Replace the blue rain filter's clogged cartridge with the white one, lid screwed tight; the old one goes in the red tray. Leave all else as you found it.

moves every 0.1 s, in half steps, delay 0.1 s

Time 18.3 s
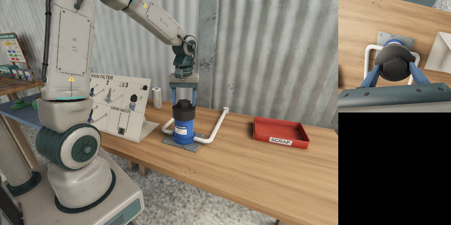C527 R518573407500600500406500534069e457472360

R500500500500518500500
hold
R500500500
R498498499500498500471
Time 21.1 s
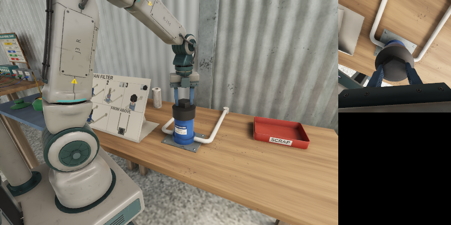C527 R518572408500600500597500525049e462471353

R502494496501382498500
R502494496501382498500
R502494496502382496500
R502494496502386496500
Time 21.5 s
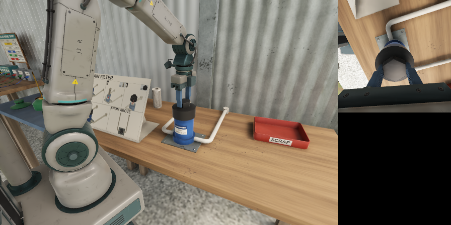C527 R518572408499600499547501588049e464471352

R502492496502400496500
R502492496502420496500
R501494498504452497500
hold
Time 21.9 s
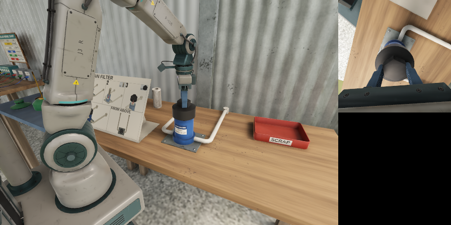C527 R518572408500600499492501600049e464471351

hold
hold
R501496498503500499520
R501498498503508499500
R501500498503548499500
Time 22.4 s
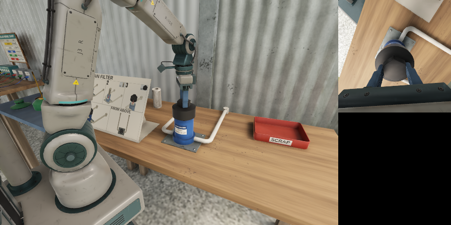C527 R518572408500600499490501600066e464471351

R500502500502590501500
R499500502501612503500
R499500502499618502500
R500500500500618500500
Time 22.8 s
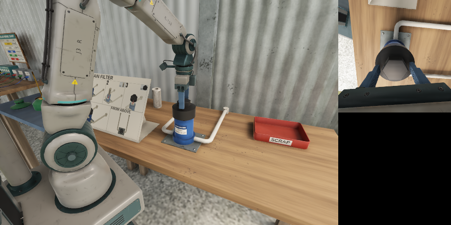C527 R518572407500600500550500587069e463471352

R500500500500618500500
R500500500499618502500
R500500500501618503500
R500500500501616503500
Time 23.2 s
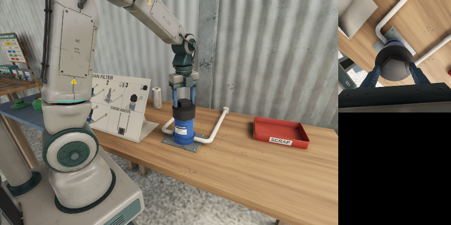C527 R518572408500600500598500521069e462471353

R500498500499616502500
R500500500499618502500
R500502500499618502500
R498500499499618502500
